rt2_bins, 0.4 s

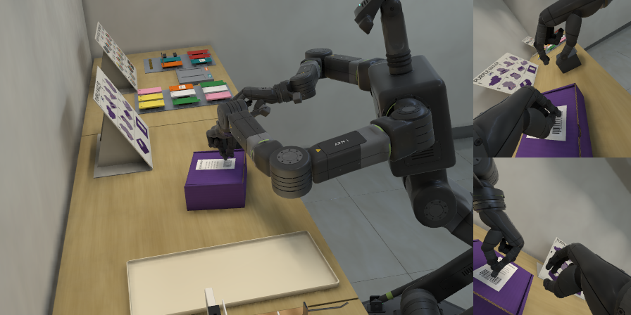R 520 -141 977, 66 12 -75, 74 7 67, 16, tips 15 31 125, 24 62 125, 7 62 126, -10 40 66, -21 39 59. L 543 -28 904, 3 -18 -98, -45 88 -18, 0, tips 15 -50 116, 26 -50 126, 4 -43 122, -10 -41 60, -22 -40 55. Base. Camera 319 1759 1643, 10 -92 -38, -99 -8 -8

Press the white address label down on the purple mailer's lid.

0 129 93 144 117 147 153 212 128 128 128 128 128 128 128 128 128 128 128 128 128 128 128 128 128 123 128 128 128 255 129 130 128 127 130 127 129 129 127 128 128 131 128 129 130 128 128 128
